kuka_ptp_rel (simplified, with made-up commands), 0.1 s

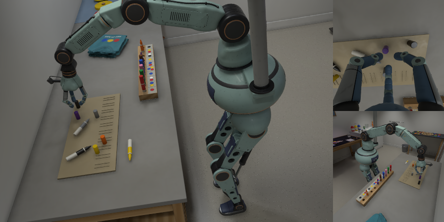R joints 0 60 55 0 51 124, 695 1 877, 15 0 -99, -55 -83 -9, 30, tips 0 -23 147, 20 11 147, -20 11 147. Torso joints 300. Base. Camera 226 1161 1720, 4 -77 -64, -99 5 -13

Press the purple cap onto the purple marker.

PTP_REL {A1 -0.14, A2 0.90, A3 -0.50, A4 -0.04, A5 -0.63, A6 0.19}
GRIP(29.4)
